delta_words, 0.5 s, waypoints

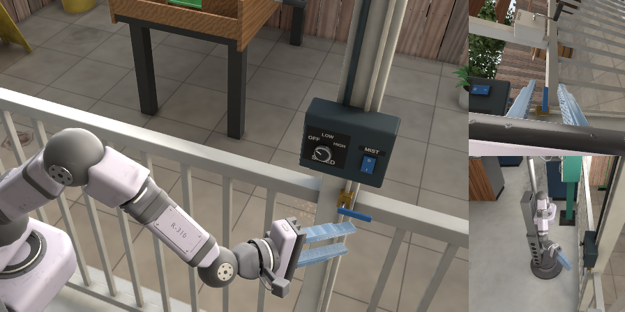R 228 766 619, 90 19 39, -14 98 -13, 46. Camera 1838, 1 66 75, 100 -1 0

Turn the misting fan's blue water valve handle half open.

R right 34 down 21 away 26 tipaway 7 ccw 13 tipright 7
